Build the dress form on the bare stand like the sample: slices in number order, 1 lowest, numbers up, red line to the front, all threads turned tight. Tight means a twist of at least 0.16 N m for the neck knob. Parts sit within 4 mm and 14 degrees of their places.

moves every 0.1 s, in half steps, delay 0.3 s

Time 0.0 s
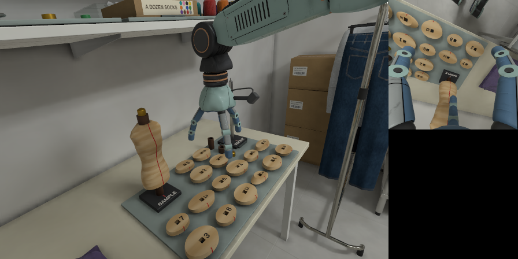C525 R513566374500600501423500436142t500418647i571541647m429541647e570492309

hold
B500499500
B502496500
B503491500
B505487500
B506483500
B508479500
B509476500
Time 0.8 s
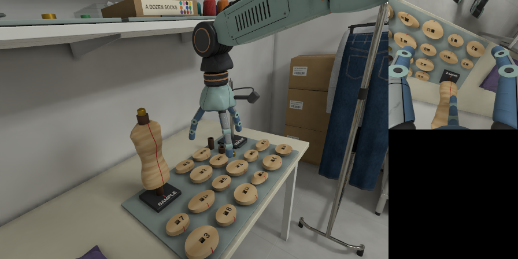C525 R514566376500600501423500436142t500418647i571541647m429541647e572492312

B510473500
B511470501
B512468501
B513466500
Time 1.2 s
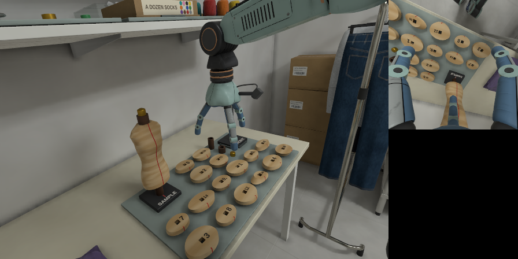C525 R519566385500600501423500436142t500418647i571541647m429541647e577492322

B514464500
B514463500
B514463500
B514463500
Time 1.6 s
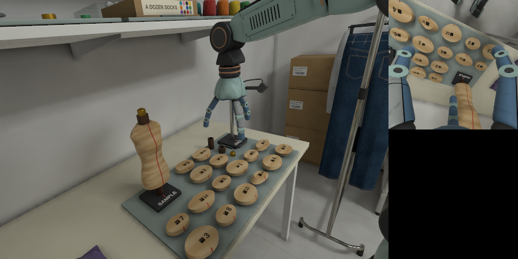C525 R526566397500600501423500436142t500418647i571541647m429541647e583492332

B514463501
B513465501
B513465500
B512467500
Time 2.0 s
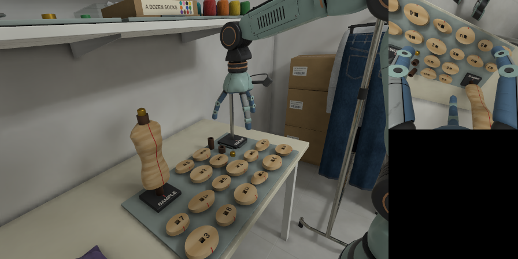C525 R535566414500600501423500436142t500418647i571541647m429541647e593492351

B511470500
B511472500
B509476500
B508479500
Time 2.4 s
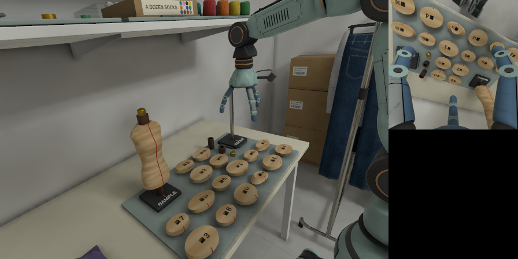C525 R543566428500600501423500436142t500418647i571541647m429541647e601492365

B506483500
B505487501
B504491501
B502495500
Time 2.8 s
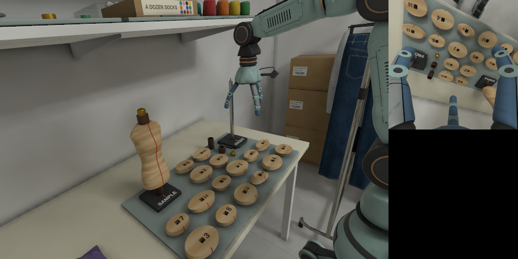C525 R548566437500600501423500436142t500418647i571541647m429541647e605492372

hold
hold
hold
hold
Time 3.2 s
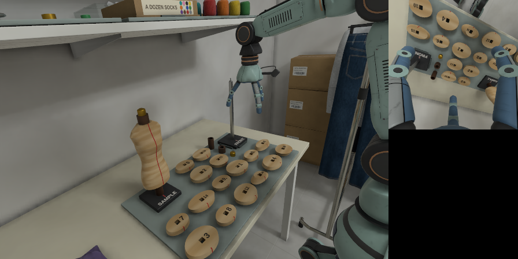C525 R550566441500600501423500436142t500418647i571541647m429541647e607492376

hold
hold
R491512510503514503500t500504500i496498500m504498500
R481528524506530504500t500512500i490494500m510494500
R470542536507546508500i490494500m510494500
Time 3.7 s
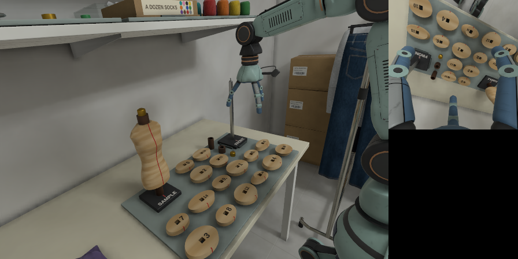C525 R550566440500600501423500436142t500418647i571541647m429541647e607492376

R461552546510558511500t500509499i491495499m509495499
R458558549511562513500t500506500i491495500m509495500
R457560552512564515500t500506500i490495500m510495500
R457560552511564517500t500506500i490494500m510494500
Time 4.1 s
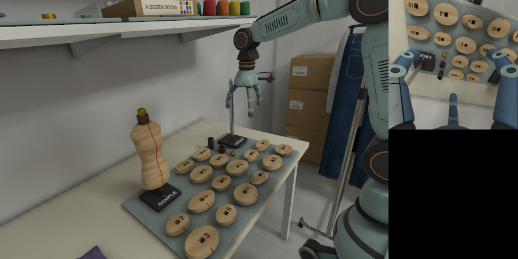C525 R546572445497600505411499454126t500429647i562535647m438535647e605493379

R457560552511566517500t500507500i490494500m510494500
R457560552509566518500t500507500i490494500m510494500
R456560550509564520500t500508500i490494500m510494500
R456560550510562522500t500508500i490494500m510494500
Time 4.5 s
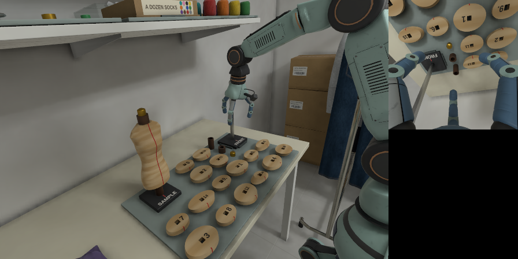C525 R537585457491598515400491500104t500437647i550529647m450529647e598497386

R456560550510562522500t500509500i490494500m510494500
R457560552509564524500t500509500i490494500m510494500
R457560552509564526500t500511500i495497500m505497500
R458558549509560524500t500512500i496498500m504498500
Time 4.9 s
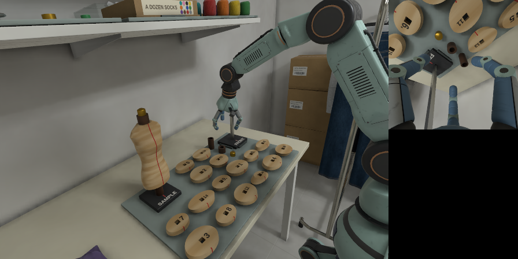C525 R527598468487595527414476546079t500446647i538522647m462522647e589503394

R461554546508554523500t500512500
R470540534507540519500t500506499i489494497m511494497
R480524522505526513500t500504500i499499500m501499500
R491510512503514508500
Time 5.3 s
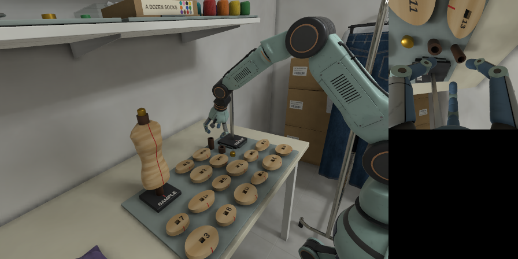C525 R517612481486591540455458579055t500462647i529517647m471517647e578514404

hold
hold
hold
R500516500
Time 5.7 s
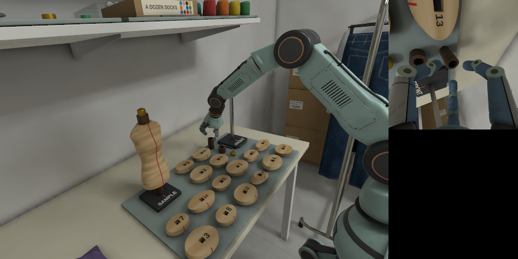C525 R513617486486588544473453584047t500467647i527515647m473515647e575517406

R500532500
R500538500
R499536498t500501500i499499500m501499500
R500530500t500505499i494497498m506497498
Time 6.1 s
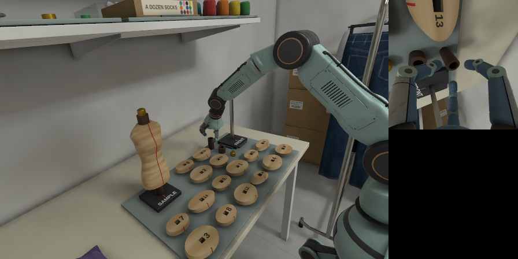C525 R513621486486588545473453584048t500468647i528516647m472516647e574519407

R498522501t500505500i495498500m505498500
R500514500t500507500i495498500m505498500
R500506500t500503499i496498499m504498499
R500502500t500504500i497498500m503498500
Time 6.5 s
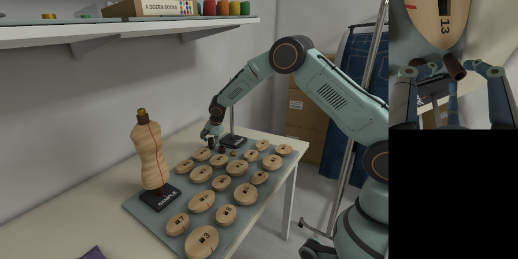C525 R513627486486588545473453584040t500471646i524514646m476514646e572521409

R500502500t500504500i501500500m499500500
R500502500
R500502500t500499500i499500500m501500500
Rt500502499i494497498m506497498
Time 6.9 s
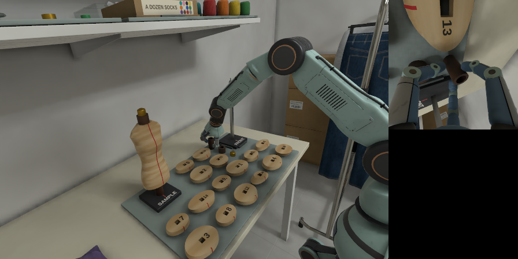C525 R513628486486588545473453584033t500477646i522513646m478512646e572522409

Rt500504498i492495497m508495497
R500498500
R500496500
R500496500m506499498
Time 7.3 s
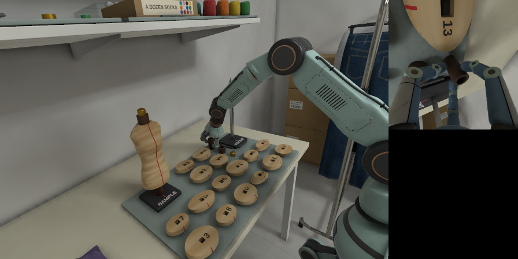C525 R513628486486588545473453584029t500480645i521511646m479511646e572522409

R500494500
R500488500
R500482500
R500478500
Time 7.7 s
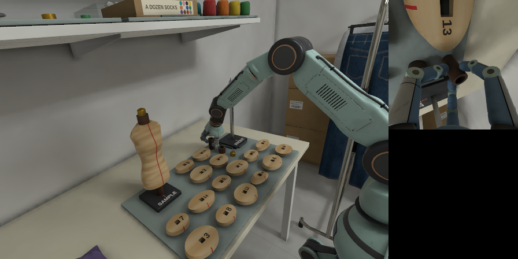C525 R513628486486588545473453584027t500482644i521509645m479509645e572522409

R500476500
R500484500
hold
hold
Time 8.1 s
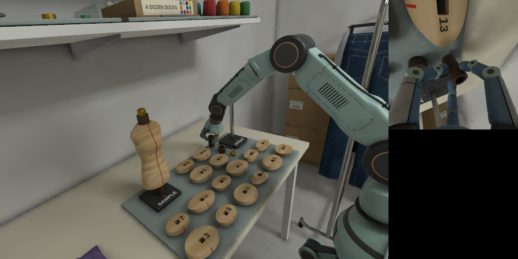C525 R513624486486588545473453584027t500482644i521509645m479509645e573520408

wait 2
R500478500
R502452499500498500500
R510424499500492500500
R519406500500488500500
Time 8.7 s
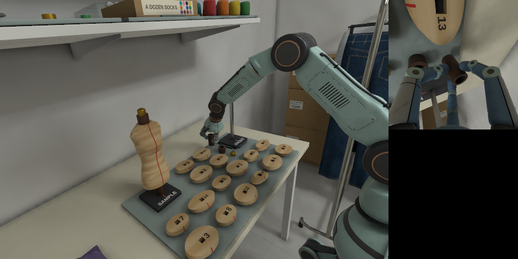C525 R513622486486588545473453584027t500482644i521509645m479509645e574519408

R523400500500484500500
R526398501500482500500
R528400501500482500500
R528398501500482500500
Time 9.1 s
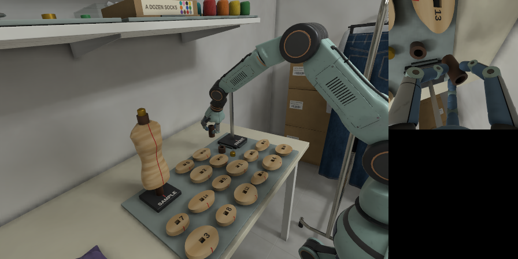C525 R515607485483588544469453582027t500482644i521509645m479509645e580512403

R528398501500480500500
R528398501500480500500
R528398501500482500500
R527396503500482500500
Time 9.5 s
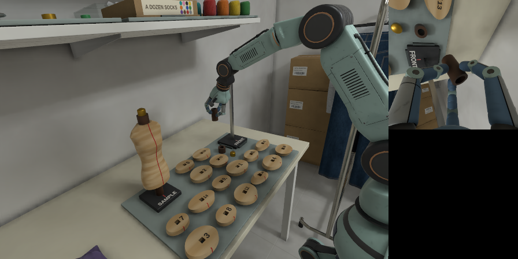C525 R522581485476588541456452576027t500482644i521509645m479509645e591502395

R526400501500482500500
R529402504500482500500
R536408517500482500500
R541422532500484500500
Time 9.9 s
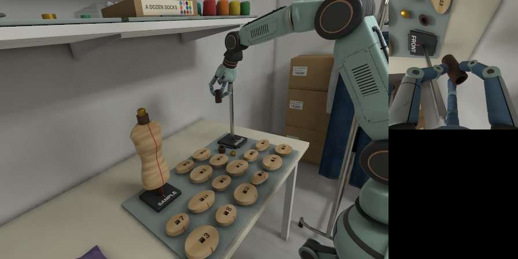C525 R528559485470588538446452569027t500482644i521509645m479509645e597499391

R545446550500486500500
R545472560500492500500
R537488555500496500500
R524498538
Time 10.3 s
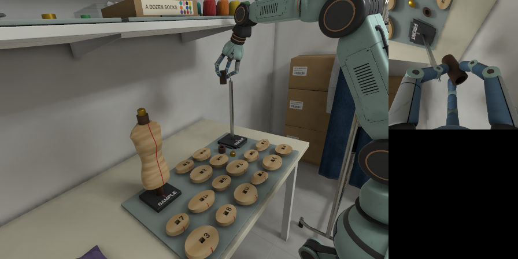C525 R536539490466588534437452561027t500482644i521509645m479509645e599500396

R511502517
R503500503503500501500
hold
R500500500500500500500
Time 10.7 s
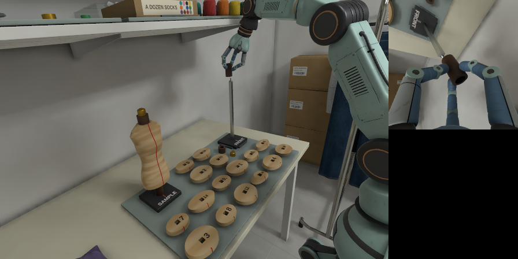C525 R543537500464588532435452559027t500482644i521509645m479509645e598504403

hold
hold
hold
hold
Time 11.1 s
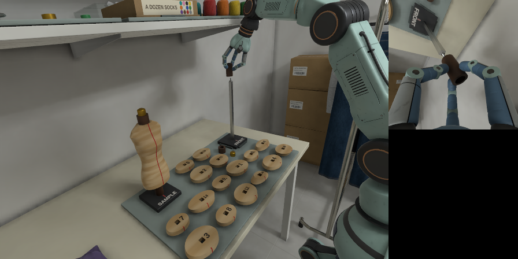C525 R543537500464587533435452559027t500482644i521509645m479509645e599503402

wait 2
R504506494
R507516489
R505524490
R502532495
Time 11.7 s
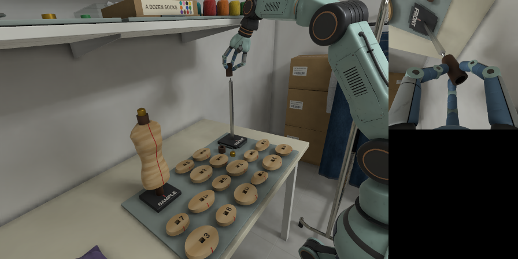C525 R543538499464588532435452559027t500482644i521509645m479509645e599503402

R500538500
R500542500
R500560500
R500578500
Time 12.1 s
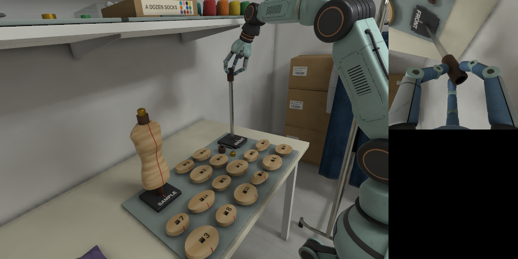C525 R544545498464587533435452559027t500482644i521509645m479509645e600501399

R500592500
R500596500
R500602500
R500602500
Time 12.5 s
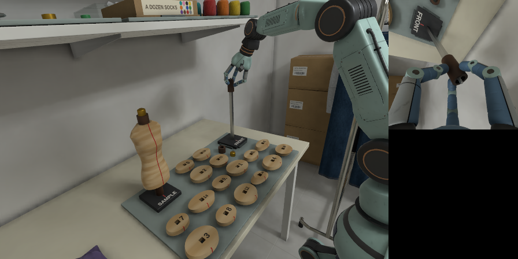C525 R544561498464587533435451559027t500482644i521509645m479509645e600501398

R500600500
R500600500
R499600498
R499600498
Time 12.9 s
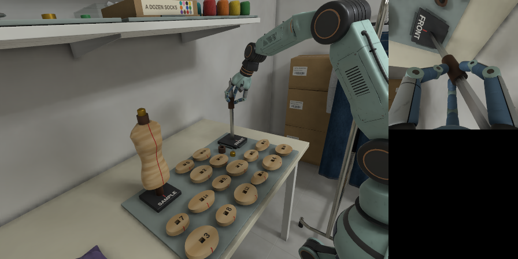C525 R544583498464587533435452559027t500482644i521509645m479509645e598503402

R500602500
R500600500
R500586500
R502572499
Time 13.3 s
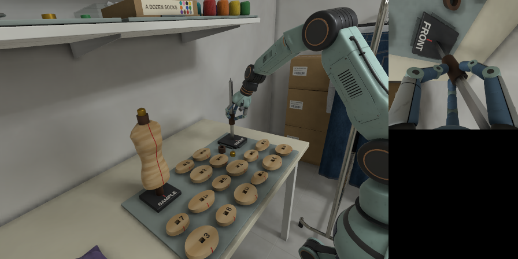C525 R544606498464588532435452559026t500482644i521509645m479509645e595508409

R500550500t500497501i497501499m503501499
R500532500t500491502i503505501m497505501
Rt500487502i507507501m494507501
R500502500i507507501m493506501
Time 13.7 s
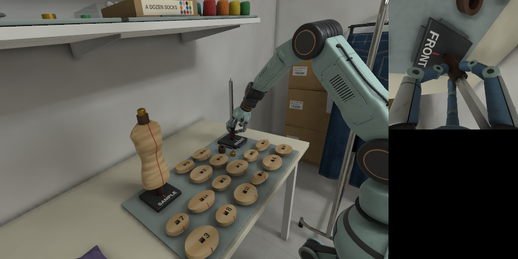C525 R544622499464588533435452559027t500481645i521509645m479509645e592514415

R500500500i505504501
Rt500498500i502501500m498501500
R502500499t500494500i505503500m495503500
R508498493t500482500i515508500m486509500
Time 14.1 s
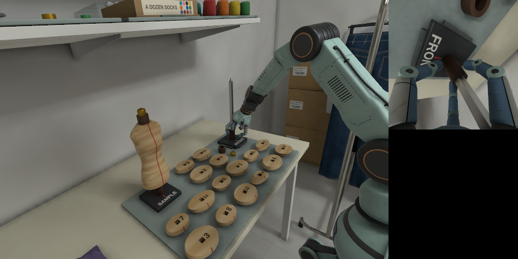C525 R544624498464588533435452559046t500469647i527516646m473515647e592515416

R517496483497502497500t500472500i524514500m476514500
R528490458491504493500t500465500i530517500m470517500
R535486432485504488500t500473500i526515500m473515500
R519482410481504483500
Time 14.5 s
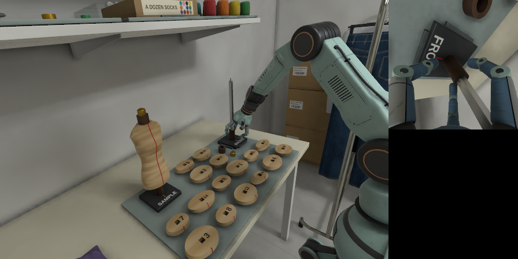C525 R546624497465588532435453560080t500451647i541524647m459524647e592514414

R498480401478506480500t500493499i507504499m493504499
R486478397477506478500
R483476393477508478500
R483476393478508480500
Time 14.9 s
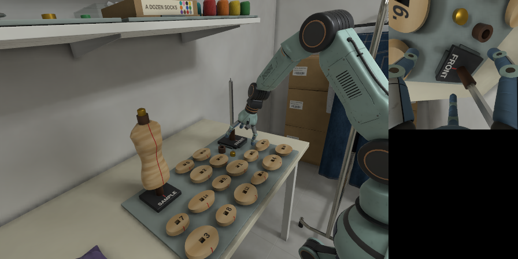C525 R550621481474594523433465566137t500424647i566538647m433538647e594508407

R481478392477506478500
R479484393476506479500
R479494395476508479500
R480512397477508478500
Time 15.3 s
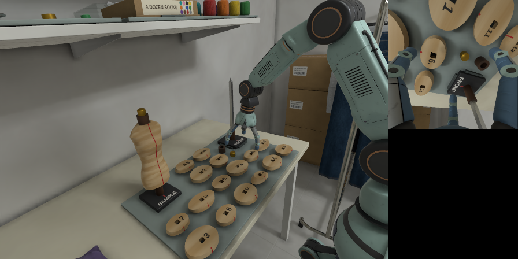C525 R546615455492599507434489574139t500422646i567539647m433539647e593501395

R481526405478506480500
R488528430482504485500
R493524456488502490500
R497512480494502496500
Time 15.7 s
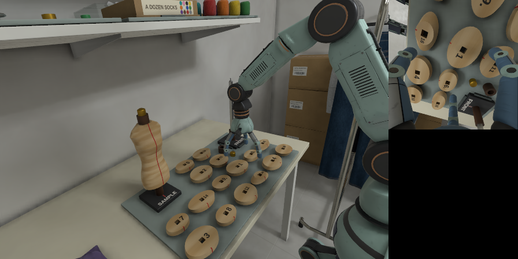C525 R543617432507599491438511578139t500422646i567539647m433539647e589502392

hold
R500500500
hold
R498504501t500499500i501501500m499501500
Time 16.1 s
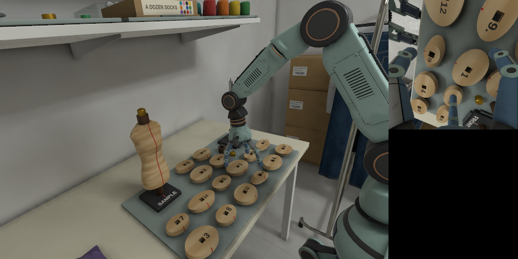C525 R542620426511598486440518578139t500422646i567539647m433539647e586503393

R497516499503506501500
R497530497503510501500
R497536497503508501500
R497538499503506501500
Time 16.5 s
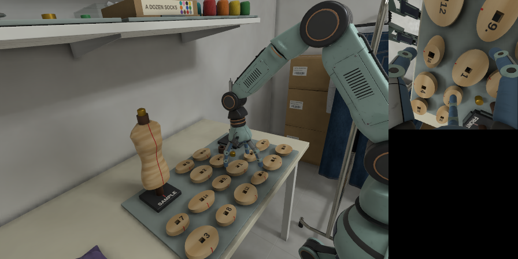C525 R541622426510598486441517579142t500421646i568539647m432539647e586504393

R500532500
R500524500t500507500i495497500m505497500
R500514500t500513500i490494500m510494500
R500506500t500512500i490494500m510494500
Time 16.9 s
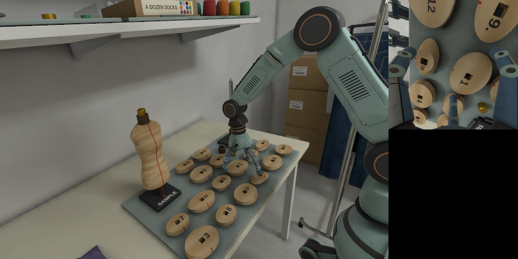C525 R541630426509599487445516582142t500421646i568540647m432540647e583507396

R500502500t500508500i501501500m499501500
R500502500t500505500
Rt500494501i494498501m506498501
Rt500497502i488493502m513493502
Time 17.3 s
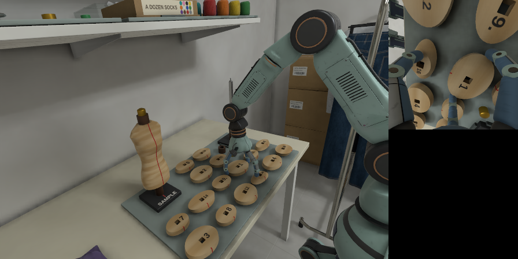C525 R541632426509599487445516582124t500435646i563535646m437535646e582507396

Rt500502502i484491502m516491502
R500498500
R500496500
R500492500
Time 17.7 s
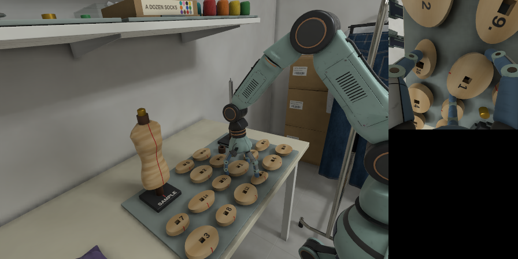C525 R541632426509599487445516582121t500433648i562532647m439532647e582507397

R500486500
R500482500
R500478500
R500476500
